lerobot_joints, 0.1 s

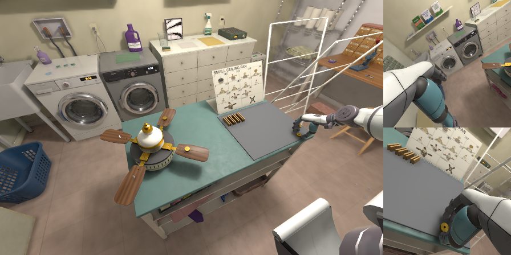R joints 108 103 -126 79 119 -23 -34, 398 -875 41, 0 -1 -100, 99 -17 0, 36, tips 21 30 153, 33 86 155, 9 86 155. L joints 13 84 45 125 89 -98 31, 454 477 558, 0 0 -100, -100 0 0, 119, tips 21 14 152, 30 -130 154, 6 -130 154. Torso joints 531. Base. Head -25 46. Camera 148 -34 688, 63 -29 -72, -42 -91 0
{"right_j1.pos": 108.3, "right_j2.pos": 103.0, "right_j3.pos": -126.1, "right_j4.pos": 79.5, "right_j5.pos": 119.3, "right_j6.pos": -22.8, "right_j7.pos": -34.0, "right_grip.pos": 30, "right_thumb_x.pos": 21.2, "right_thumb_y.pos": 29.6, "right_thumb_z.pos": 153.4, "right_index_x.pos": 33.4, "right_index_y.pos": 86.2, "right_index_z.pos": 154.8, "right_middle_x.pos": 9.0, "right_middle_y.pos": 86.2, "right_middle_z.pos": 154.7, "left_j1.pos": 13.0, "left_j2.pos": 83.6, "left_j3.pos": 45.4, "left_j4.pos": 124.9, "left_j5.pos": 89.3, "left_j6.pos": -97.7, "left_j7.pos": 30.5, "left_grip.pos": 100, "left_thumb_x.pos": 21.4, "left_thumb_y.pos": 13.5, "left_thumb_z.pos": 151.9, "left_index_x.pos": 29.9, "left_index_y.pos": -129.6, "left_index_z.pos": 153.6, "left_middle_x.pos": 5.8, "left_middle_y.pos": -130.1, "left_middle_z.pos": 154.5, "t1.pos": 530.9, "forward.pos": 0.0, "left.pos": 0.0, "turn_left.pos": 0.0, "pan.pos": -25.1, "tilt.pos": 46.1}

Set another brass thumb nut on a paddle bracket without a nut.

{"right_j1.pos": 108.8, "right_j2.pos": 102.6, "right_j3.pos": -127.5, "right_j4.pos": 79.1, "right_j5.pos": 120.5, "right_j6.pos": -22.1, "right_j7.pos": -35.0, "right_grip.pos": 30, "right_thumb_x.pos": 21.3, "right_thumb_y.pos": 29.1, "right_thumb_z.pos": 153.4, "right_index_x.pos": 33.5, "right_index_y.pos": 86.3, "right_index_z.pos": 155.0, "right_middle_x.pos": 9.0, "right_middle_y.pos": 86.2, "right_middle_z.pos": 154.8, "left_j1.pos": 13.0, "left_j2.pos": 83.6, "left_j3.pos": 45.4, "left_j4.pos": 124.9, "left_j5.pos": 89.3, "left_j6.pos": -97.7, "left_j7.pos": 30.5, "left_grip.pos": 100, "left_thumb_x.pos": 21.4, "left_thumb_y.pos": 13.5, "left_thumb_z.pos": 151.9, "left_index_x.pos": 29.9, "left_index_y.pos": -129.6, "left_index_z.pos": 153.6, "left_middle_x.pos": 5.8, "left_middle_y.pos": -130.1, "left_middle_z.pos": 154.5, "t1.pos": 530.9, "forward.pos": 0.0, "left.pos": -0.1, "turn_left.pos": 0.0, "pan.pos": -25.0, "tilt.pos": 46.1}
